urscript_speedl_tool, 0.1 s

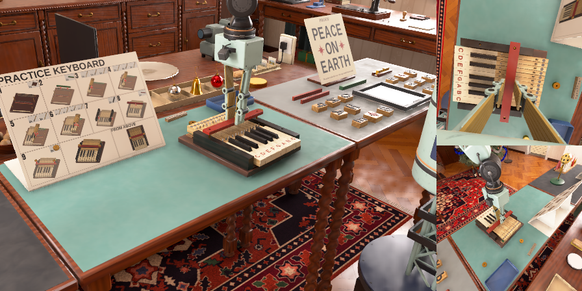R 69 521 1234, 0 100 0, -71 0 70, 27. Base. Camera 624, 2 45 89, 100 -3 0

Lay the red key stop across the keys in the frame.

speedl(in_tool([-0.003, -0.001, 0.030, 0.00, 0.00, 0.00]), a=5)
rq_move(254)
set_base([0.000, 0.000, 0.00])
